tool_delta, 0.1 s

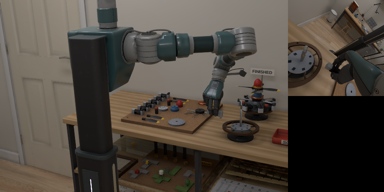R 294 581 1556, -2 99 11, -52 9 -85, 20, tips 15 29 124, 24 63 126, 7 64 125, -10 43 56, -22 41 51. Base. Camera 695, -1 30 95, 100 5 0

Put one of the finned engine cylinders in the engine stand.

R542498502499499476485t502522492i498488496m499492497r500500500l501499501
